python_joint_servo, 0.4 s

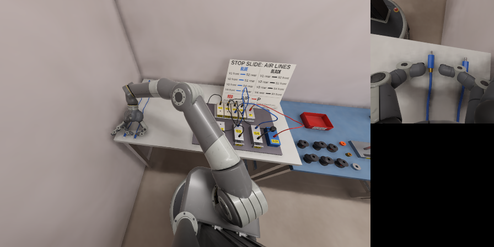R joints -37 66 38 63 -34 94 -66, 303 571 830, -57 -4 -82, -17 98 7, 23, tips 0 -24 158, 30 125 157, 0 22 160, -30 124 157. Torso joints 689. Base. Head 13 57. Camera 8 172 1545, 53 12 -84, 22 -98 0
arm.servo_j([-0.637, 1.145, 0.663, 1.097, -0.588, 1.639, -1.155])
arm.gripper.move(0.023)
arm.move_thumb(0.000, -0.024, 0.158)
arm.move_index(0.030, 0.125, 0.157)
arm.move_middle(0.000, 0.022, 0.160)
arm.move_ring(-0.030, 0.124, 0.157)
torso.move(0.689)
base.move(0.000, 0.000, 0.000)
head.move(0.220, 0.997)

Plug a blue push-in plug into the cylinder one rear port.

arm.servo_j([-0.636, 1.146, 0.663, 1.101, -0.586, 1.630, -1.153])
arm.gripper.move(0.017)
arm.move_thumb(0.000, -0.019, 0.158)
arm.move_index(0.030, 0.125, 0.156)
arm.move_middle(0.000, 0.017, 0.160)
arm.move_ring(-0.030, 0.125, 0.157)
